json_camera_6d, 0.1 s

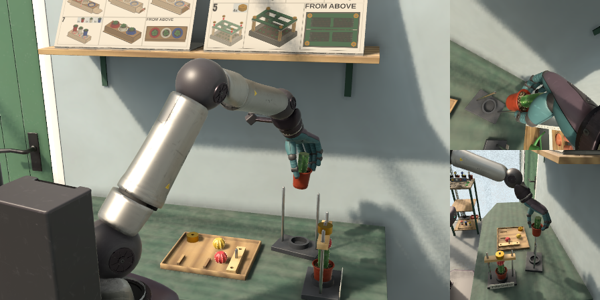R 209 55 1438, 15 96 22, 49 -27 83, 47, tips 15 16 124, 21 77 125, 5 78 126, -12 71 122, -27 74 110. Camera 739, -1 -95 -31
{"arm": {"position": [0.209, 0.055, 1.438], "rotation": [-0.857, 0.013, 0.515, 0.493, -0.268, 0.827], "gripper": 0.047, "thumb": [0.015, 0.016, 0.124], "index": [0.021, 0.077, 0.125], "middle": [0.005, 0.078, 0.126], "ring": [-0.012, 0.071, 0.122], "little": [-0.027, 0.074, 0.110]}}

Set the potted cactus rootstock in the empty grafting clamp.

{"arm": {"position": [0.209, 0.082, 1.448], "rotation": [-0.851, 0.048, 0.523, 0.493, -0.271, 0.827], "gripper": 0.032, "thumb": [0.015, 0.027, 0.123], "index": [0.021, 0.072, 0.125], "middle": [0.004, 0.073, 0.125], "ring": [-0.012, 0.071, 0.122], "little": [-0.027, 0.073, 0.110]}}
